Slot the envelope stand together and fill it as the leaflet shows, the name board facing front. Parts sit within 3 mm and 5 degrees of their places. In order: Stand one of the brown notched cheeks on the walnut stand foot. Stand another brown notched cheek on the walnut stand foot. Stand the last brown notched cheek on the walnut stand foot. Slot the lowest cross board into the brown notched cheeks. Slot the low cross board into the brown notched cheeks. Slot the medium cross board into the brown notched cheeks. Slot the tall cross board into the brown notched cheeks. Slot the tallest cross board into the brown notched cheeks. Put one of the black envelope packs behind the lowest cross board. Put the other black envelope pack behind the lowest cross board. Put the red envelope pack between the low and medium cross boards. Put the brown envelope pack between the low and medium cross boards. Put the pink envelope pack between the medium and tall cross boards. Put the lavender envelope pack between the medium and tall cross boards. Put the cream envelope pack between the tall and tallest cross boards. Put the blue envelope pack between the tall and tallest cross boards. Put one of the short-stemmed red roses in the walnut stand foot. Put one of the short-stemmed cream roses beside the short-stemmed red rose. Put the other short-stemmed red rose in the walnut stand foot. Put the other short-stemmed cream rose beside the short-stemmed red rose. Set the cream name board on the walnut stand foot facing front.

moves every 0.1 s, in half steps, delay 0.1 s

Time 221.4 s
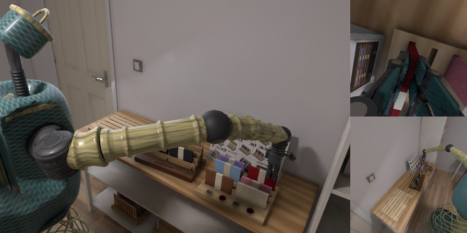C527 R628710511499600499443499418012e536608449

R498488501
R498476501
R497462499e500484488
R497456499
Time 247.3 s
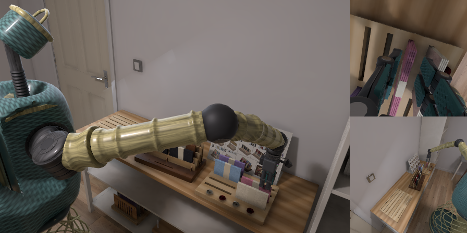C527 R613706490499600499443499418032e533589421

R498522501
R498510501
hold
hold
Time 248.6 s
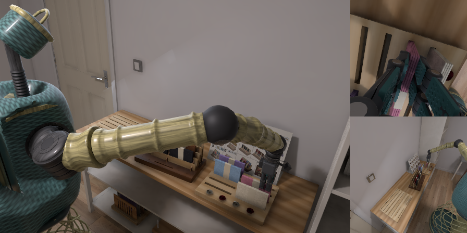C527 R613707490499600499443499418012e534591422

R498460501
R498470501
R500484500
hold
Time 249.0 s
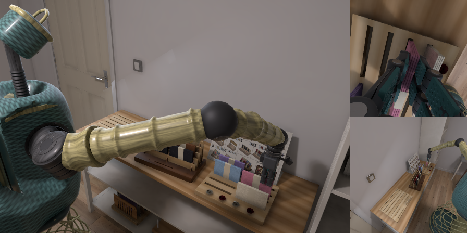C527 R613700490499600499443499418012e533587421

R499498503
hold
R498494501
R498482501
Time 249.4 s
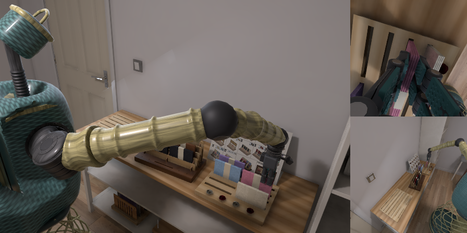C527 R613700490499600499443499418012e532587421

R495464503e497488490
R482438512e488468486
R468422524e483454489
R446428543e481450499
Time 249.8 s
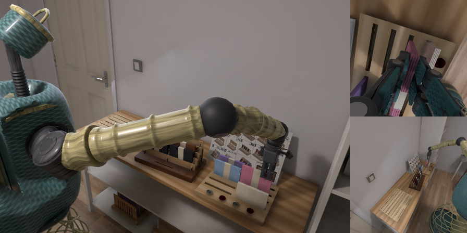C527 R611691492499600500444499417012e531583419

R428446555e481452508
R420462562498498501500e481456515
R420468562e483460519
R418472563e483462523
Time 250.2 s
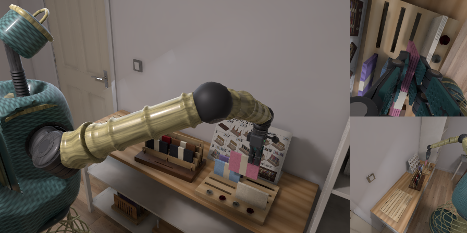C527 R596680503500600499444499417012e527572420

R418470563e482462526
R417470566501498502500e481464528
R418470567e482464533
R417472566498498501500e482466535
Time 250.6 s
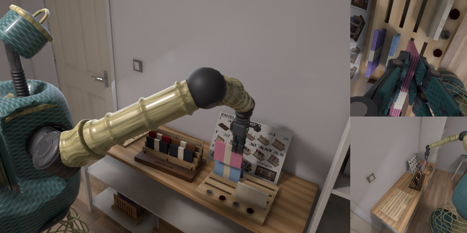C527 R579674517500600499445499417012e523564425

R417470566
R417470566501498502500
R417470566501498502500
R420472562
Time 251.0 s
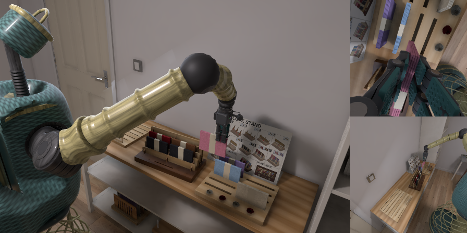C527 R561667531500600499446499416012e518556434

R418472563e476474540
R417470566501498502500e477476542
R418470563e477476545
R419470565500498500500e473474547
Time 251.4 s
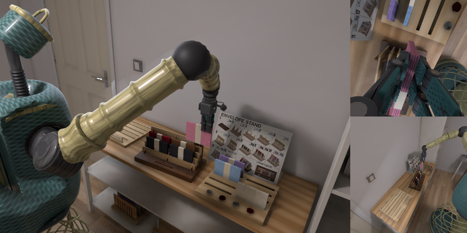C527 R544661545499600499447498415012e513549443

R418472563e472476549
R419472565
R419472565501498502500
R418472563
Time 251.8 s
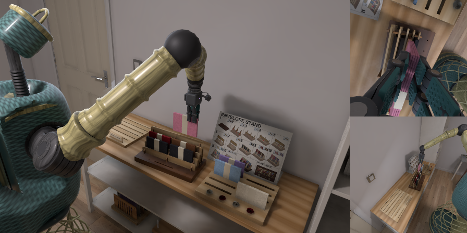C527 R526655559500600498447498415012e506543454

R418470563499498503500
R419470565e467486552
R419474565500498500500e469490551
R425492559
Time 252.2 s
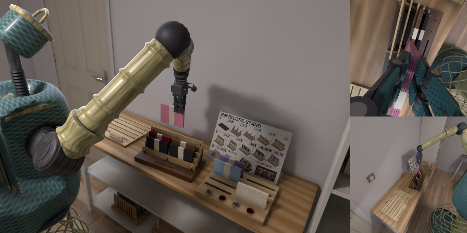C527 R509649573499600498449498414012e499539466

R434510550
R455536534
R477556520
R492566507
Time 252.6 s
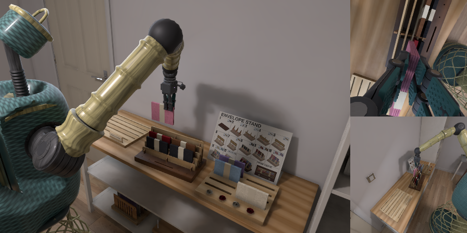C527 R497653582500600497449498414012e493539477

R498564501
R499550498
R499532498
R500514500
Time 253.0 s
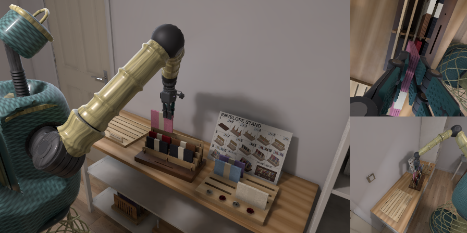C527 R496665583499600498449498414012e494544483

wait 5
R500500500
hold
hold
hold
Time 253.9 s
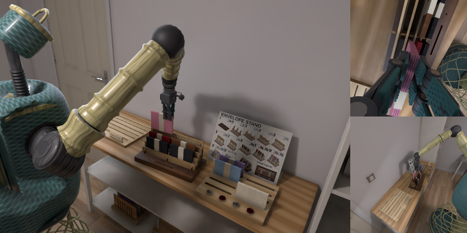C527 R497667583500600498449498414012e495544483

R500510500
R499520498
R499528498501498502500e514518504
R500530500e515520506
R499528498e509516509
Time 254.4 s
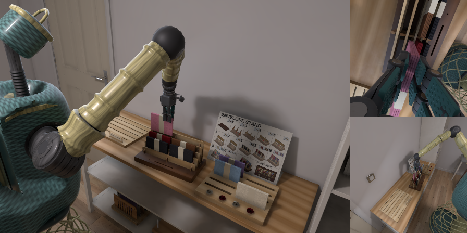C527 R497670583499600498450498414012e496546484

R499524498
R498522501
R500524500
R500536500
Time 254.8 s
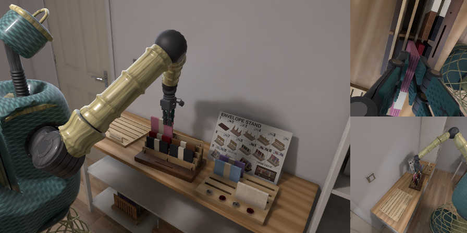C527 R497676583499600498450498413012e497549486

R500550500
R500556500
R500552500
R497538499
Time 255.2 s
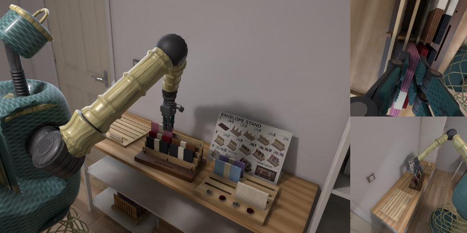C527 R497686583499600498450498414012e498553490

R499524498
R500512500
hold
hold
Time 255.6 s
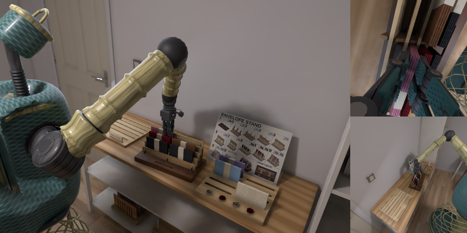C527 R497692582499600498450498413012e499556493

R499502498500500500511
hold
hold
R498500501
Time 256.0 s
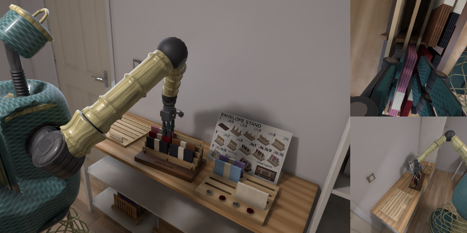C527 R497692582499600498450498413023e499556493

hold
hold
hold
R500484500
R500464500
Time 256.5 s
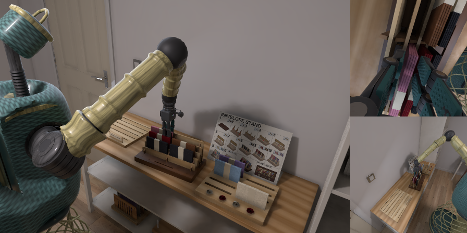C527 R497692582499600498450498413023e499556493

R500436500e498474471
R504416498e498466462
R519410492e500464454
R539420483e506472449
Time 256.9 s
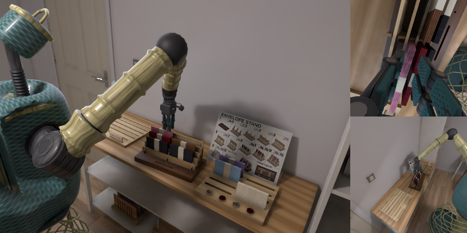C527 R497680582499600498450498413023e498550487

R563456470498502501500e521492450
R583492459498502501503e533510452
R592516456500502500503e539522458
R592522456e538524461
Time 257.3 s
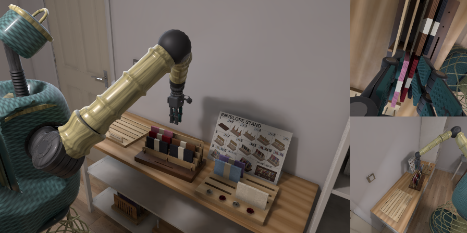C527 R509669576499600498449498414025e502548477

R591522457500502500500e536526462
R589522458499504498500e534526463
R591524457
R591522455502502499500
